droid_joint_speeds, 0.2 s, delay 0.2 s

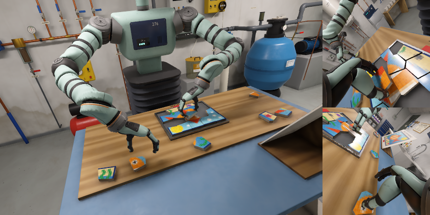R joints 58 46 -54 65 117 -66 -35, 580 -201 66, -1 0 -100, 38 93 0, 64, tips 12 1 105, 18 78 106, 4 78 105. L joints 55 40 -59 96 97 -66 -11, 444 36 66, 0 0 -100, -9 100 0, 49, tips 12 -7 104, 18 -69 105, 3 -67 105. Torso joints 280. Base. Camera 999 -242 434, -85 24 -48, 33 94 -10

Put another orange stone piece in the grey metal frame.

[0.05, -0.22, 0.09, -0.56, 0.19, -0.31, -0.50, 0.20, 0.000, 0.000, 0.000, 0.000, 0.000, 0.000, 0.000, 0.000, 0.000, 0.09, -0.32, -0.05, -0.44, 0.33, -0.27, -0.60, 0.58, 0.000, 0.000, 0.000, 0.000, 0.000, 0.000, 0.000, 0.000, 0.000, 0.000, 0.000, 0.000, 0.00]
